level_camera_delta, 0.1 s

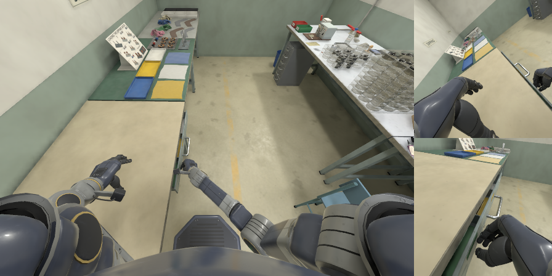R -148 787 326, -50 86 1, 1 0 100, 8, tips 15 36 125, 21 58 126, 4 58 125, -13 59 122, -28 61 110. L -315 517 192, -1 99 17, 7 17 -98, 96, tips 15 12 123, 21 -106 124, 4 -106 125, -13 -107 122, -28 -104 102. Base. Head 0 54. Camera 1519, 0 81 58, 100 0 0

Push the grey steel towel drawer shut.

R495500501500500500501t500500500i500500499m500500500r500500500l500500500 L500500500t500500500i500499500m500500500r500501501l500500500 E501500
